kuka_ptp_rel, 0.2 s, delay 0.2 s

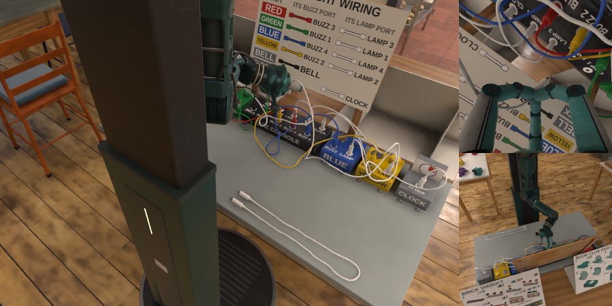R joints -28 -14 98 -71 -80 -29, 445 -7 163, 81 -16 -57, 8 98 -16, 1, tips 0 -10 137, 5 3 134, -9 5 137. Torso joints 808. Base. Camera -417 -411 781, 57 43 -70, 60 -80 1

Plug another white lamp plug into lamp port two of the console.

PTP_REL {A1 -0.30, A2 0.25, A3 -0.54, A4 -0.27, A5 0.15, A6 -0.81}
GRIP(0.0)
